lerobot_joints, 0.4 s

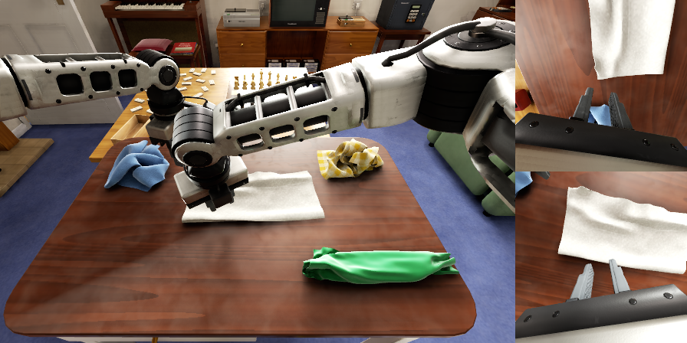R joints 95 0 -107 92 79 -74 69, 412 75 885, 25 0 -97, 44 -89 11, 29. L joints 93 28 -106 70 98 -77 -68, 548 182 885, 0 0 -100, -95 30 0, 29. Torso joints 396. Base. Head 0 46. Camera 121 0 1271, 70 0 -72, 0 -100 0
{"right_j1.pos": 94.9, "right_j2.pos": -0.4, "right_j3.pos": -106.9, "right_j4.pos": 92.3, "right_j5.pos": 79.3, "right_j6.pos": -73.9, "right_j7.pos": 68.6, "right_grip.pos": 26, "left_j1.pos": 92.7, "left_j2.pos": 28.4, "left_j3.pos": -106.4, "left_j4.pos": 69.6, "left_j5.pos": 97.8, "left_j6.pos": -76.9, "left_j7.pos": -67.7, "left_grip.pos": 26, "t1.pos": 396.4, "forward.pos": 0.0, "left.pos": 0.0, "turn_left.pos": 0.0, "pan.pos": 0.0, "tilt.pos": 45.8}

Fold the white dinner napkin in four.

{"right_j1.pos": 91.4, "right_j2.pos": -8.9, "right_j3.pos": -107.3, "right_j4.pos": 84.6, "right_j5.pos": 74.9, "right_j6.pos": -74.3, "right_j7.pos": 84.0, "right_grip.pos": 26, "left_j1.pos": 90.4, "left_j2.pos": 27.7, "left_j3.pos": -105.8, "left_j4.pos": 69.0, "left_j5.pos": 96.6, "left_j6.pos": -75.5, "left_j7.pos": -101.3, "left_grip.pos": 26, "t1.pos": 397.8, "forward.pos": -0.1, "left.pos": 0.0, "turn_left.pos": 0.0, "pan.pos": 0.0, "tilt.pos": 45.7}
